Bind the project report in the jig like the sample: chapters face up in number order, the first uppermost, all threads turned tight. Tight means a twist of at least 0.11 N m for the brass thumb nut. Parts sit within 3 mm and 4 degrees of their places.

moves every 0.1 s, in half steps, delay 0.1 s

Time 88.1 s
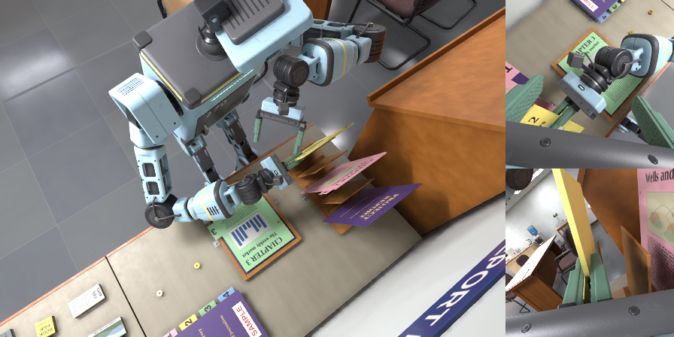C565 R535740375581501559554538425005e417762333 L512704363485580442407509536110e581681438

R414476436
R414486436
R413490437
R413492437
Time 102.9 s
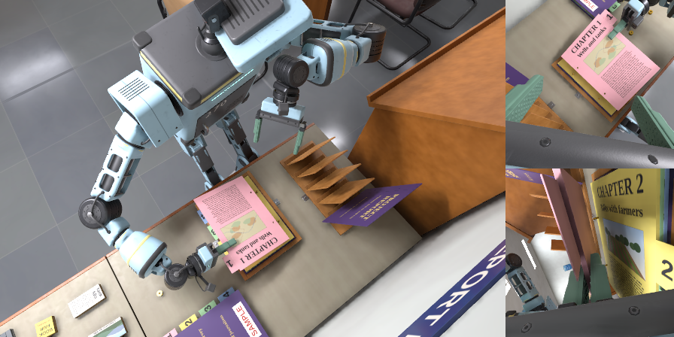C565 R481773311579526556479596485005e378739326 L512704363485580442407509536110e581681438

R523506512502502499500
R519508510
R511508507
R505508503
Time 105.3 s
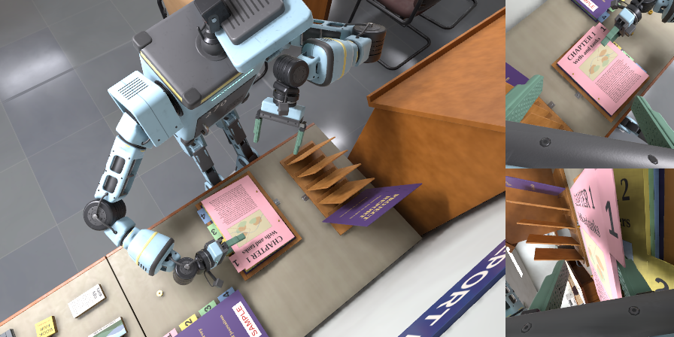C565 R485780314576539553468592478061e381741325 L512704363485580442407509536110e581681438

R492500493481500528500
R485500491487500519500
R476500483493500508500
R465500477498500504500
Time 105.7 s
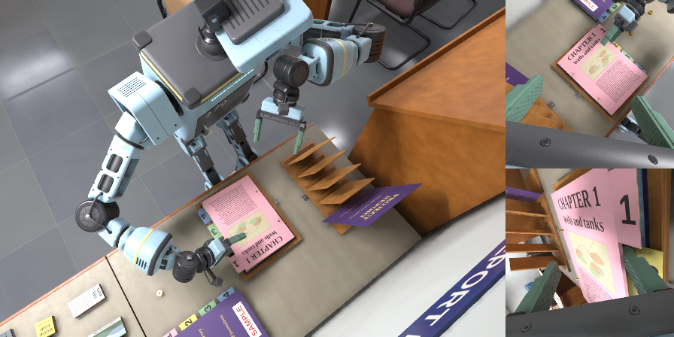C565 R483780312568557547454582467076e379733322 L512704363485580442407509536110e581681438

R455498470
R455482470500500500496
R464452475
R489432483498498494493
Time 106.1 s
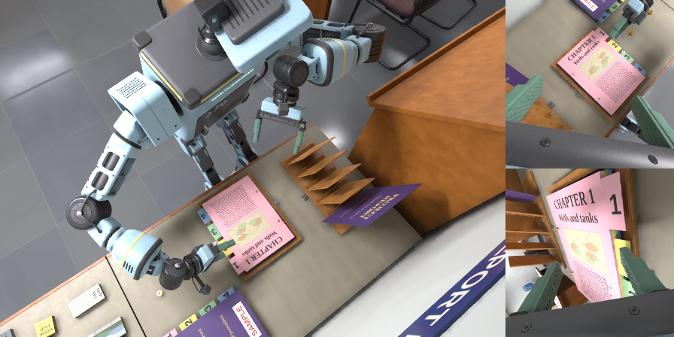C565 R474778306567557547453582467072e375728322 L512704363485580442407509536110e581681438

R526430491490494485500
R560444498485492476497
R579462503484490471500
R587474502483490470496
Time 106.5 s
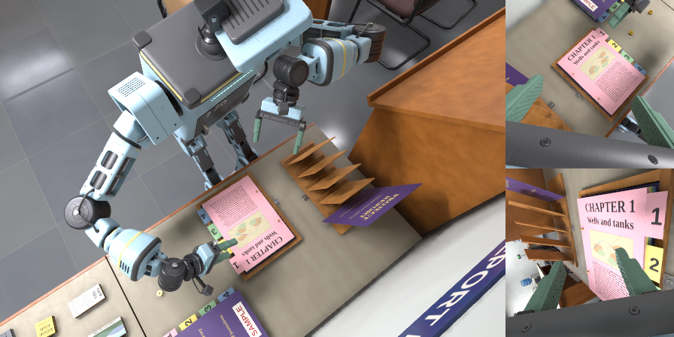C565 R481764304572552546465584459062e375726321 L512704363485580442407509536110e581681438

R587478502482490468500
R588480503482490468497
R588480503482490468500
R586478505482490468496
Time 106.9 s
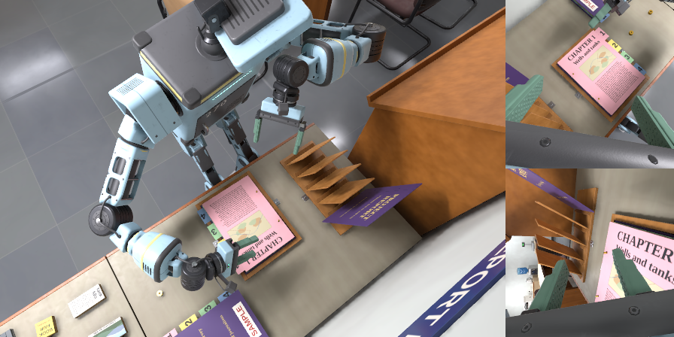C565 R500759305579540546489583446055e388737319 L512704363485580442407509536110e581681438

R585478503482490468500
R585478503482490468497
R586480505482490468500
R585480506482490468496
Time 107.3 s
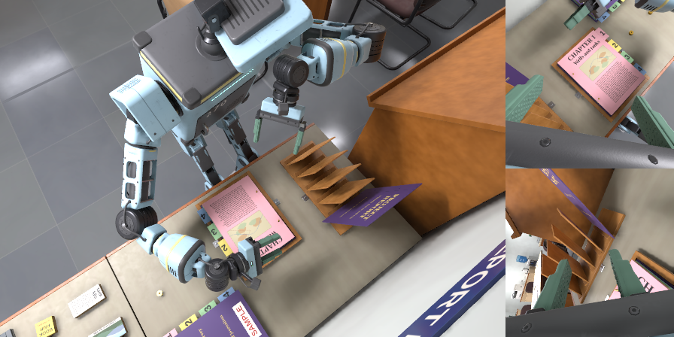C565 R519755306584527548514575435048e405745319 L512704363485580442407509536110e581680438

R585480506482490468500
R585478503482490468497
R583478504482490468500
R583478504482490468497
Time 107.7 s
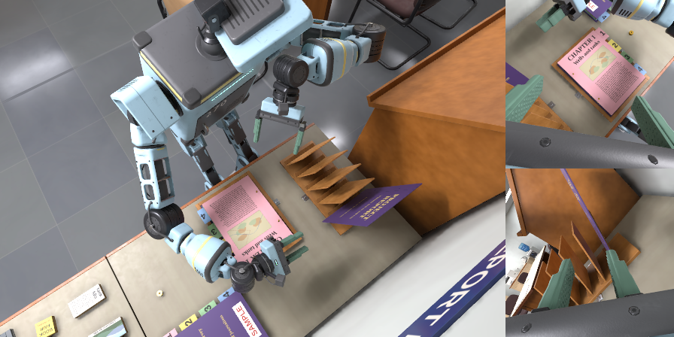C565 R538750307584513552536560428041e425749321 L512704363485580442407509536110e581680438

R583480504480490470500
R572482506484492474500
R552486504489496480500
R530492502493498488500
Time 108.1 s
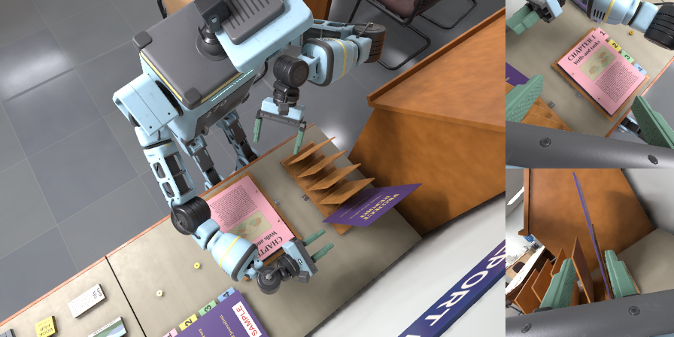C565 R554746309582502558552541425038e447744324 L512704363485580442407509536110e581680438

R513498500
R503500500500500500497
R499500498500500500497
hold
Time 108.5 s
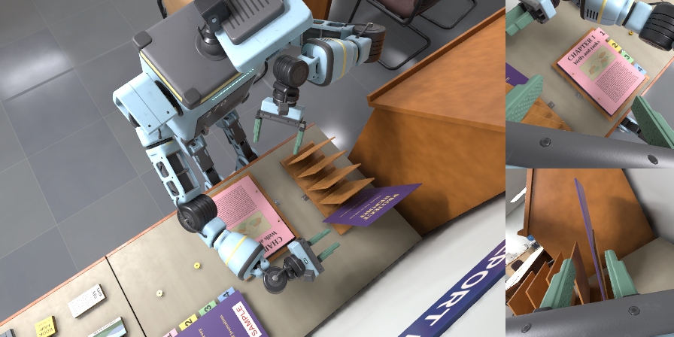C565 R557745309581500558554538425035e452742325 L512704363485580442407509536110e581681438

hold
hold
R520500515
R540502530
R554502541
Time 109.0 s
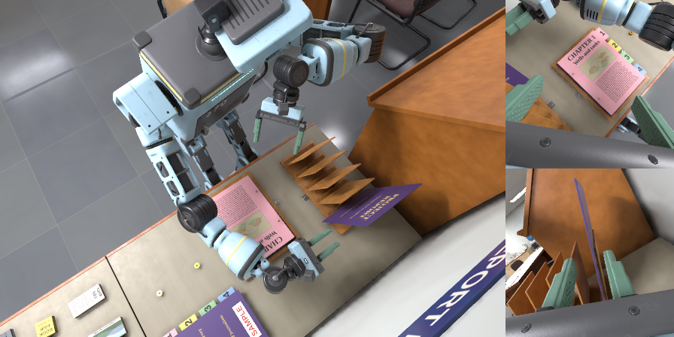C565 R558745309581500558554537424035e453742325 L512704363485580442407509536110e581681438

R558500543
R558500543
R554500538
R544502532501500502500
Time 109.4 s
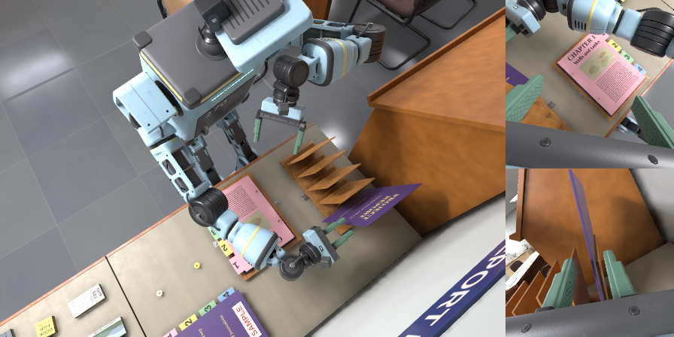C565 R571745319581500558554537425035e462739330 L512704363485580442407509536110e581681438

R535500523
R519500513
hold
hold
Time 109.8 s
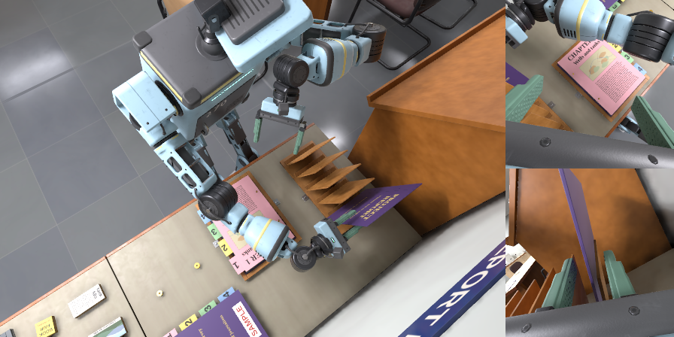C565 R578745324581500558554538425035e469736333 L512704363485580442407509536110e581680438

R499500498500500500465
hold
hold
hold
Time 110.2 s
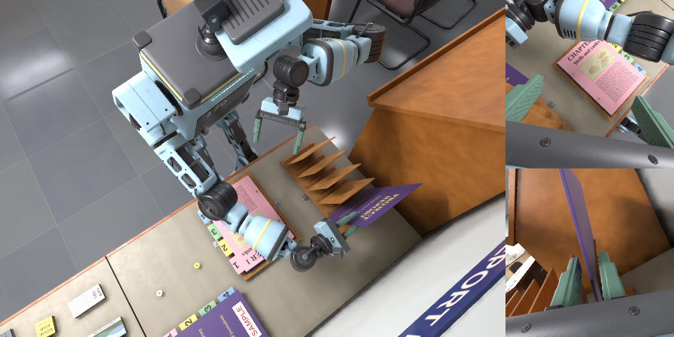C565 R578745324581500558554538425015e469737333 L512704363485580442407509536110e581681438

hold
hold
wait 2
R490480490
R474462477
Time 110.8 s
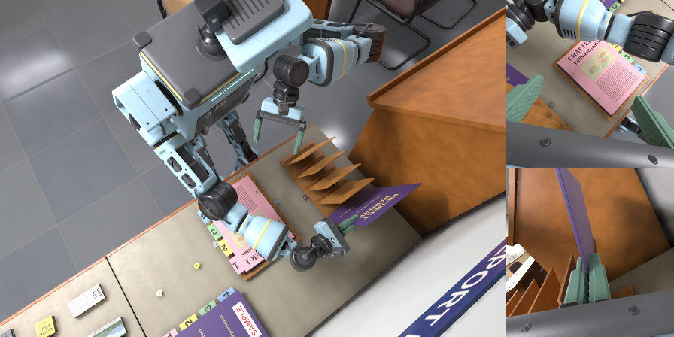C565 R578745324581500558554538425002e469737333 L512704363485580442407509536110e581681438

R449454459
R427460446
R417470436
R413478434
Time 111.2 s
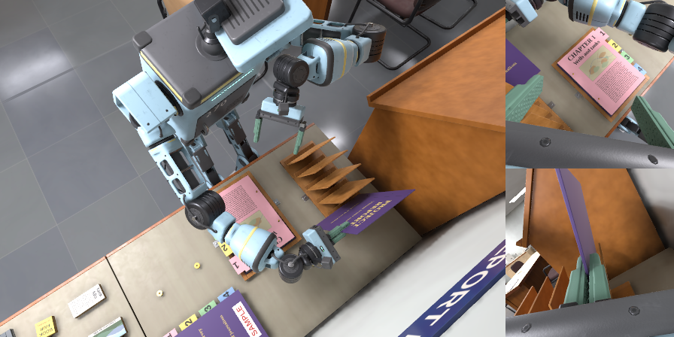C565 R565736314581501558554538425002e459738327 L512704363485580442407509536110e581681438

R411486435
R413492437
R413492437
R411494435
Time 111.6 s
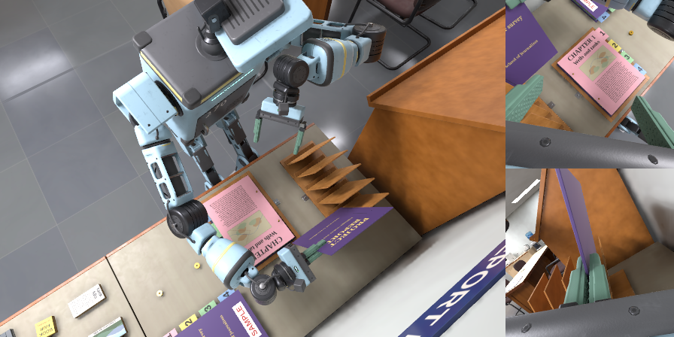C565 R546734300581501558554538425002e446738320 L512704363485580442407509536110e581681438

R411494435
R414498441503500500500
R421508469512502511500
R432524499519504520500
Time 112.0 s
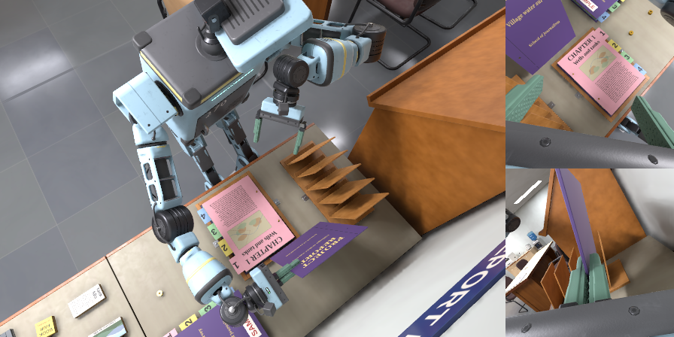C565 R527733286581501558553540425002e436736315 L512704363485580442407509536110e581681438

R441532519525506524500
R447532527526504525500
R450532528527504527500
R452532526527504527500
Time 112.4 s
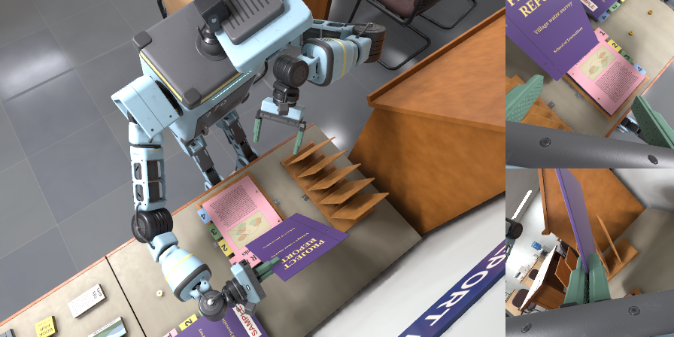C565 R515740291583507556540562433002e418742316 L512704363485580442407509536110e581681438

R452534526527504527500
R450536528527504527500e436510516
R450538528526504525500
R450540528526504525500
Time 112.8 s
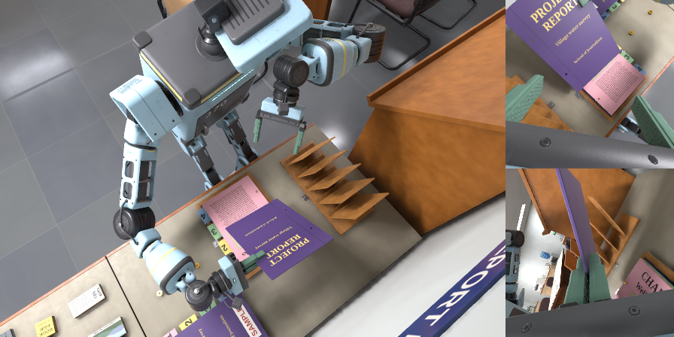C565 R504748296583513554522581446002e403744319 L512704363485580442407509536110e581681438

R450542528526504525500
R450548528527504527500
R449552526526504528500
R449552526524506527500
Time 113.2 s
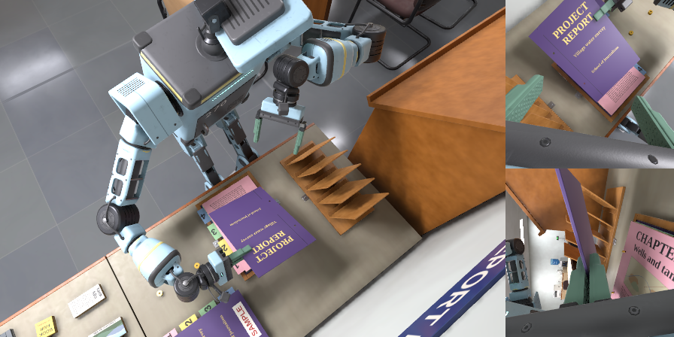C565 R493758302581519555503593463002e391743322 L512704363485580442407509536110e581681438

R449554529526506525500
R453554528526504525500
R462544520521502519500
R474528513513502513500
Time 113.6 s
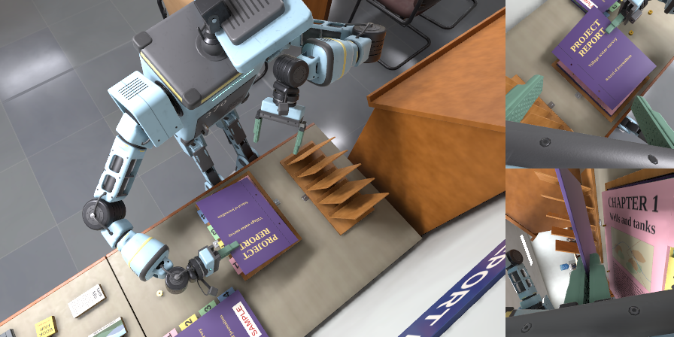C565 R482769308579525555483597480002e380740325 L512704363485580442407509536110e581681438

R488514507508500507500
hold
hold
R500498500
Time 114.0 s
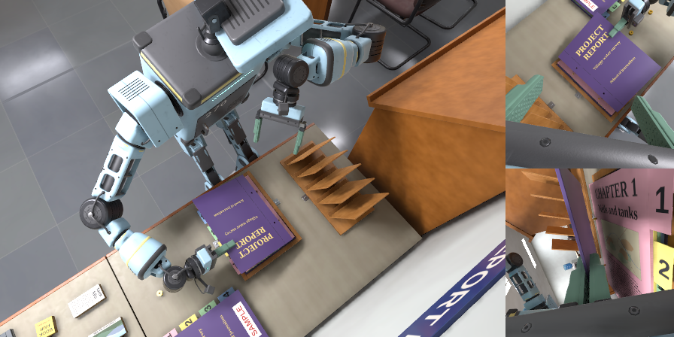C565 R480772309578526557479597485002e378739326 L512704363485580442407509536110e581681438

hold
R504500505
R510502510
R516506513502502499500
R519508513
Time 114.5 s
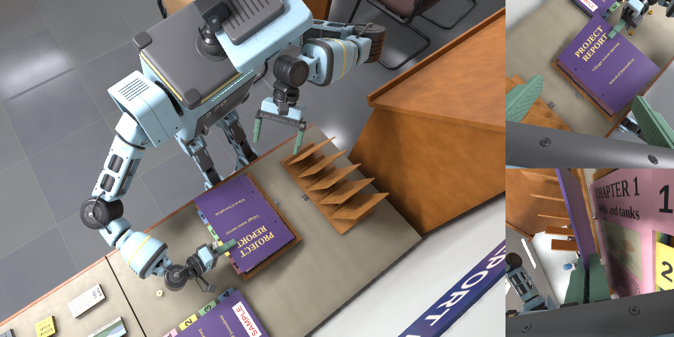C565 R481773311578526556479597485002e379740326 L512704363485580442407509536110e581681438

R514510511
R508508507
R503510503
R501512502
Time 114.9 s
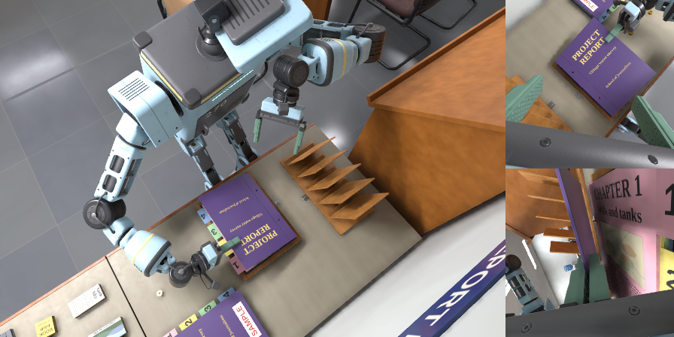C565 R484775313579526556479597485002e380742327 L512704363485580442407509536110e581681438

R502510499
R500508497
R500508500
R498508504498502501500
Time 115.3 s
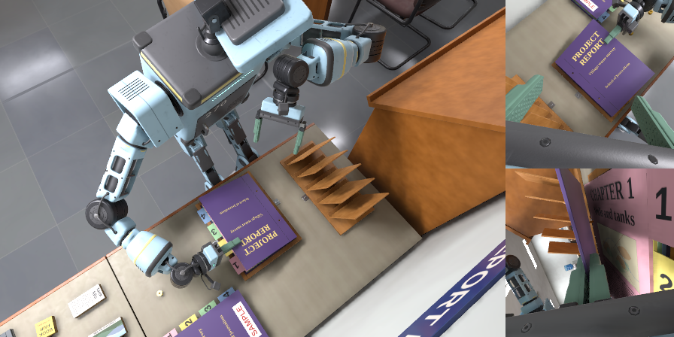C565 R484777313579525556479597486002e381743327 L512704363485580442407509536110e581681438

R500506503
R502502499
hold
hold
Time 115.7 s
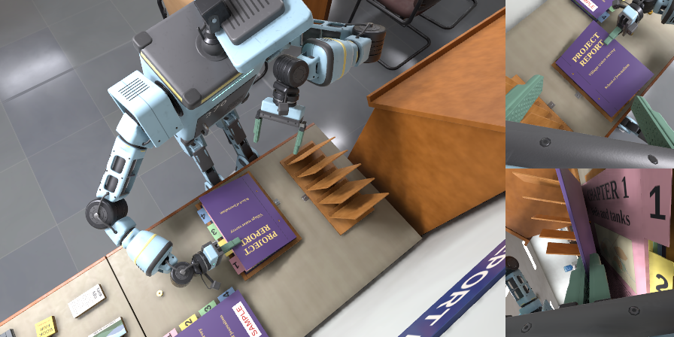C565 R484778313579526556479597486002e381743327 L512704363485580442407509536110e581681438

hold
R502500499500500500525
hold
hold
hold
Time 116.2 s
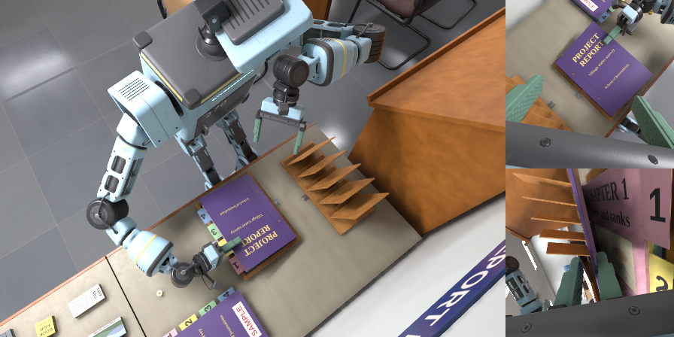C565 R484778313579526556479597486025e381744327 L512704363485580442407509536110e581681438

R498500501
hold
R499500498495500504512
R499502498490500510500
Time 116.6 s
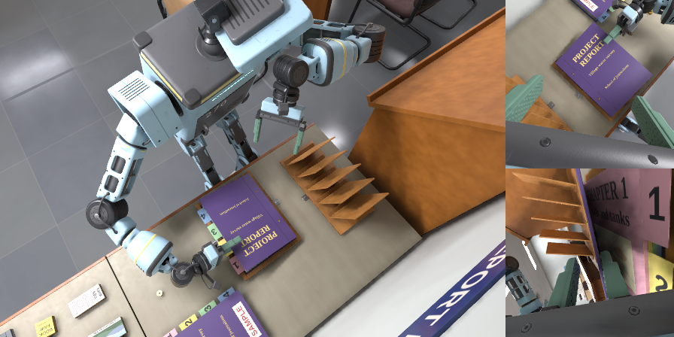C565 R484778313579526556478597485028e381743327 L512704363485580442407509536110e581681438

R497502497485500520531
R495502497483500527500
R493502495481500528522
R491504495480500526500
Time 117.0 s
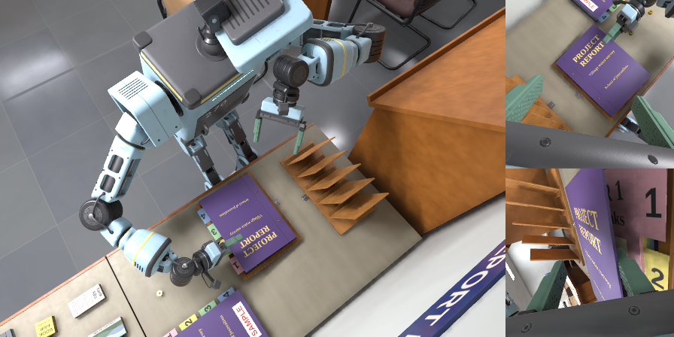C565 R483779313573544552464590475067e379738324 L512704363485580442407509536110e581681438

R487502490485500520504
R480500485493500511500
R473488483498500504496
R471468480
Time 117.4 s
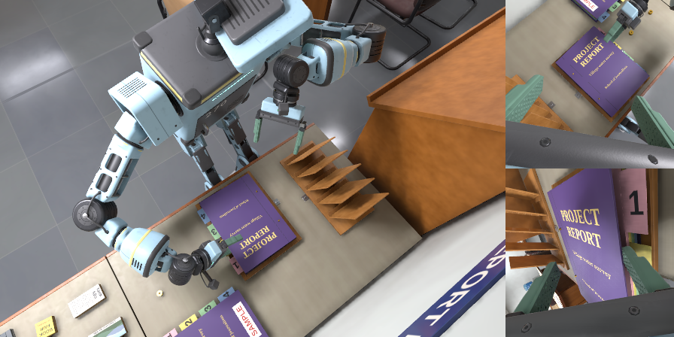C565 R480779310567557548453582467077e378732322 L512704363485580442407509536110e581681438

R469450481495500504493
R469438484493500511500
R468448482488500517496
R463482483483498524500
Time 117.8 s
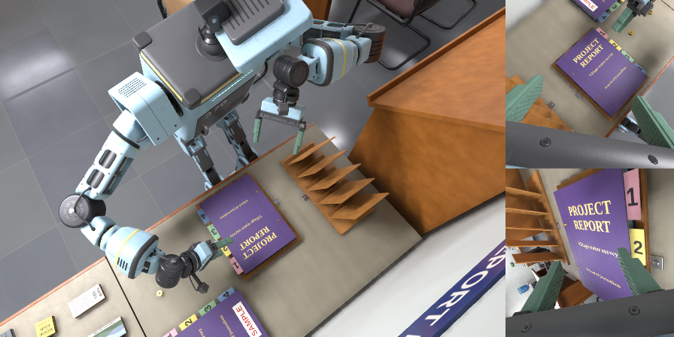C565 R473768306564563545449578464063e373723321 L512704363485580442407509536110e581681438

R462508485480498529497 L509498508498500504500
R461516483480500532500 L525492521495502509500
R461514483478500530496 L539488533491506515500
R463512483478500530500 L547486539488506517500
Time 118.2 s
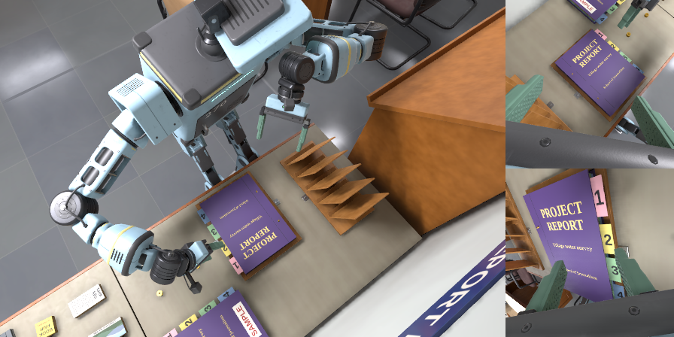C565 R464769302548581534434559453056e371716320 L516703366481578441407506537110e583683442

R462512482478500530497 L548486541487506519500
R459514482480500529500 L548484541490506519500e524536594
R456520481480500529496 L543486537491506518500
R456528481478500530500 L535488531491506515500
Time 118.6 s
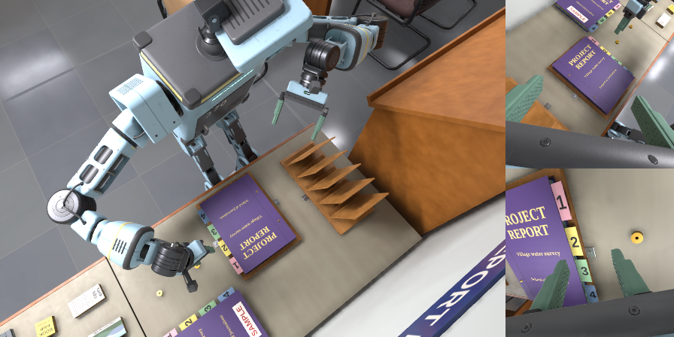C565 R456772298529594520424535446049e370713320 L526699375468569435409496541110e590692461

R455544480480500532497 L526494520493504511500
R455558480480500529500 L512496508
R459560482482500525500
R469550487487500519500
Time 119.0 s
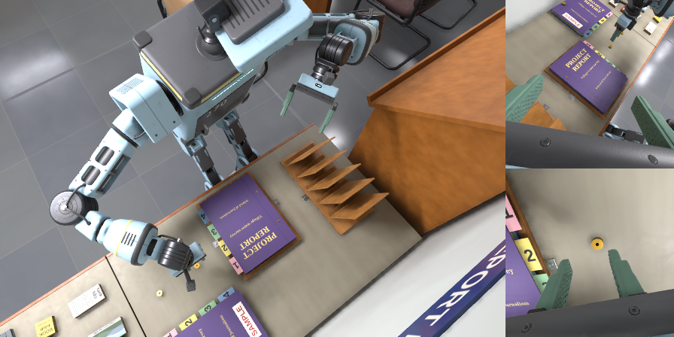C565 R446782294507600505419509442046e371715320 L531698379462564433411493544110e591696472

R482532491492500512500
R492514496
R499504498500500500497
R500500500500500500497
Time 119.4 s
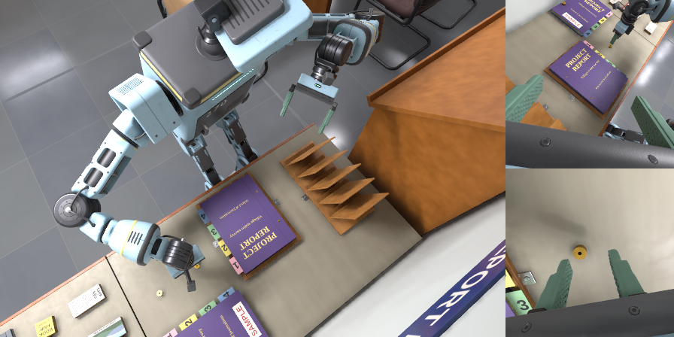C565 R443788292500600500419500442045e372717320 L530698379462564434410493544110e591696472

hold
hold
hold
R507514505
R513530510500500500495
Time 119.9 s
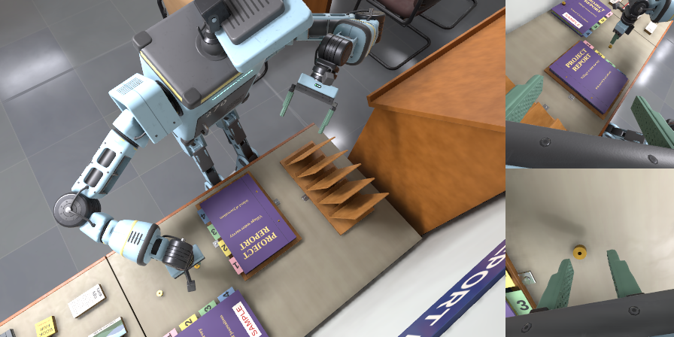C565 R443788292500600500419500442043e372718320 L530698379462564434410493544110e591696472

R513540513
R510540510500500500495
R507534505
R501526502
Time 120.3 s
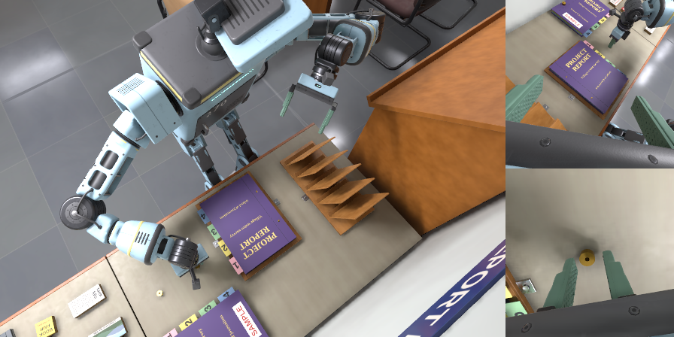C565 R445796295500600500419500442033e375722320 L530698378462564434410493544110e591696472

R501514502
R501506502
R501506502500500500467 L502500499
hold
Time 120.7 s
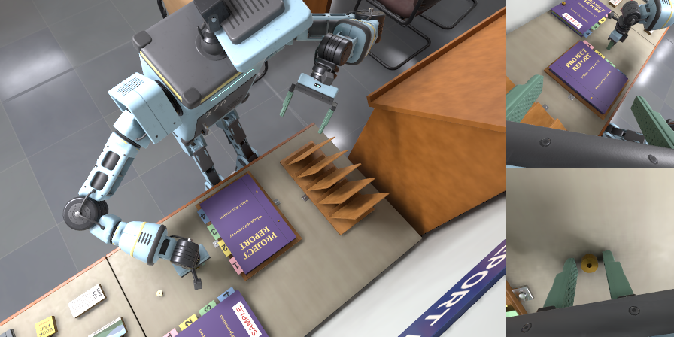C565 R446798295500600500419500441033e375724320 L530698379462564434410493544110e591696472

hold
R495506497
hold
hold
